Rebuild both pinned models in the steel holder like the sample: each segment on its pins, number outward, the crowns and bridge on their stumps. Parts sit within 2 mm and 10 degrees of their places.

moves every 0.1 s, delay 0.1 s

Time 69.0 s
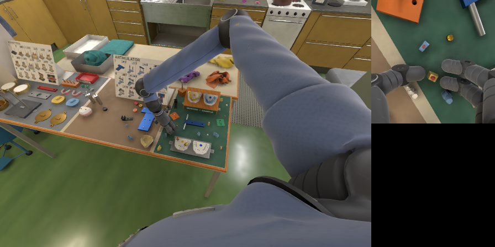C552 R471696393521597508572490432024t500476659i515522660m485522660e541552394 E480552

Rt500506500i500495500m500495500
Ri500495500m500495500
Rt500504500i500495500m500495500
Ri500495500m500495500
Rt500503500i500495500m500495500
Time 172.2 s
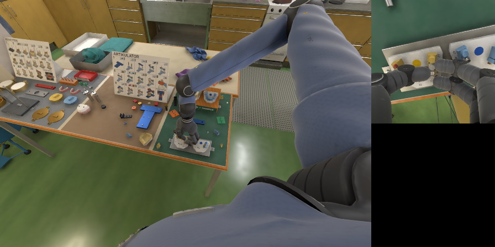C552 R500682362500600495588498452006t500483658i515512660m485512661e590543389 E480552

Rt500497500m500505500
Rt500499500
Rt500501500
hold
R499495499
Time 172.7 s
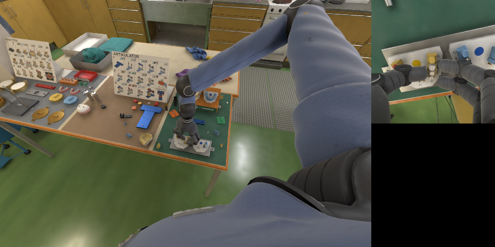C552 R500682362500600495588498452015t500480659i515518660m485518661e590543389 E480552

R499487499
R497482504500506500500t500499500i500501500m500501500
R493482512500516500500
R489486521500526499500e501493499
R485490529500534499500e498496500
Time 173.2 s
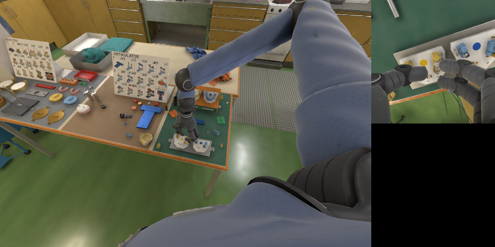C552 R497674368499600496575498434016t500480659i515519660m485518661e591538388 E480552

R483493532501539499500e496501501
R482495533501540499500e494504503
R482498533501540499500e491507504
R482499533501541499500e488507504
R482502532501541499500
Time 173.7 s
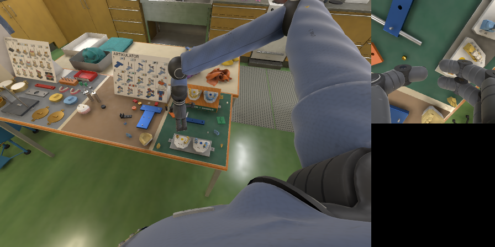C552 R488673386498600498508498400016t500480659i515519660m485518661e586540390 E480552

R480501533501541499500
R481505533501539499500
R482509531501538498500e479514505
R484512526500532499500e480514505
R488513519501523499500
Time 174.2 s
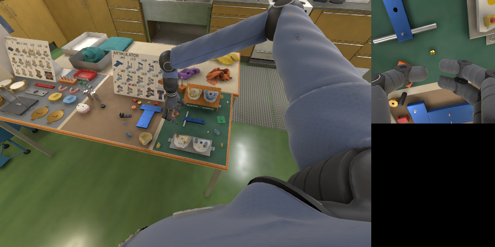C552 R478676404500600499441499419016t500480659i515519660m485518661e576546392 E480552

R493510511501514500500
R498507502
R500500499501501500500
hold
hold
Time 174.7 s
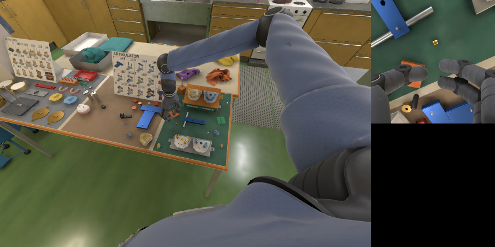C552 R476681407500600500431500428016t500480659i515519660m485518661e573550393 E480552

R505505493500501500500
R510512488500503500500
R513516486500504500500
R512517486500503500500
R508516489500502500500
